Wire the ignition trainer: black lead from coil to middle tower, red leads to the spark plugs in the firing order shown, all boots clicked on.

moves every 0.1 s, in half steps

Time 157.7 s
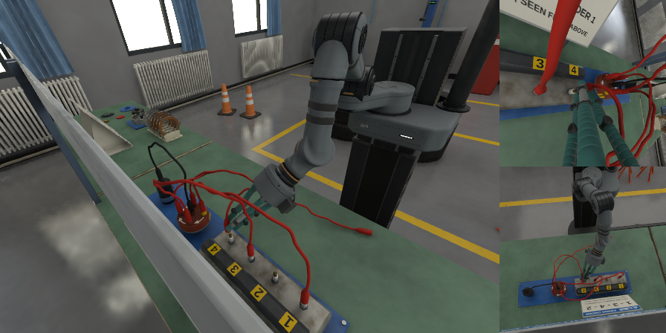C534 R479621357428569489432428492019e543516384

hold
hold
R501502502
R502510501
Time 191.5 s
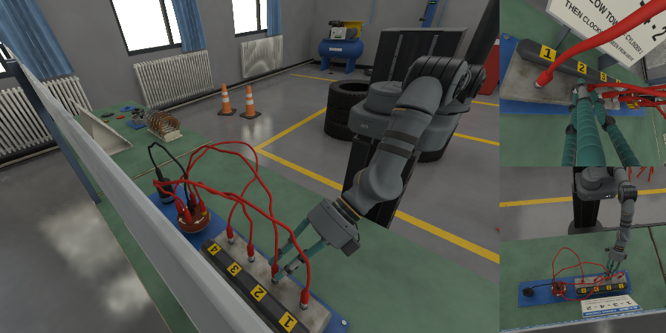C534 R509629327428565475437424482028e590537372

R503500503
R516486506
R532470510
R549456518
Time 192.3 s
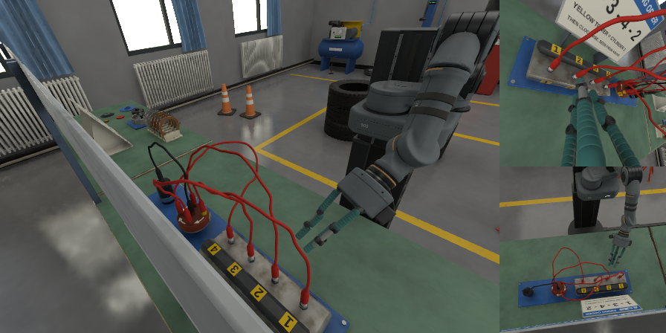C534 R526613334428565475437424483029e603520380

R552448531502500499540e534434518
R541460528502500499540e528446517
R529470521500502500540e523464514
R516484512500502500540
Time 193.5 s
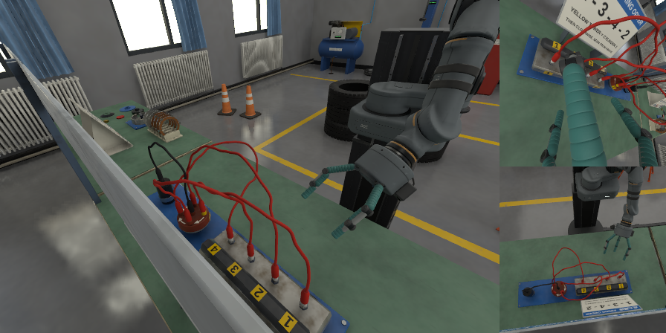C534 R536603340428565475437424482128e611507384

hold
hold
hold
hold
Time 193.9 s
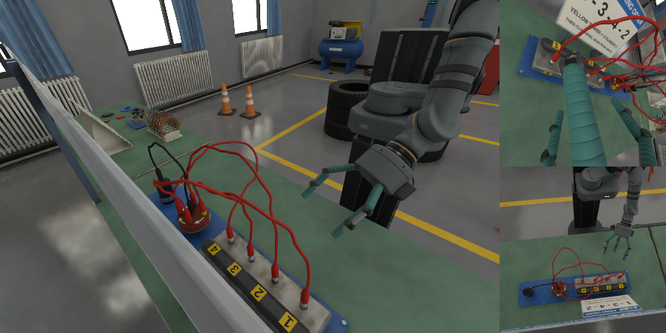C534 R536603340428565475437424482128e611507384

hold
hold
hold
hold
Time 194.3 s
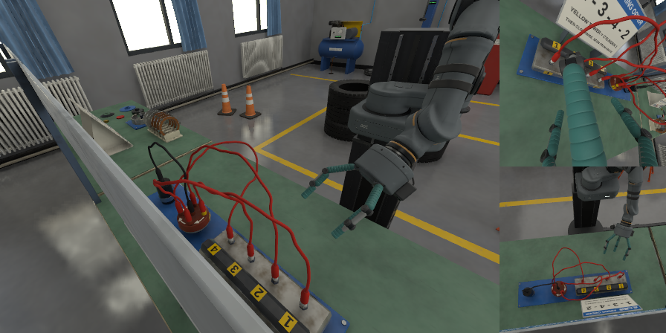C534 R536603340428565475437424482128e611507384

done
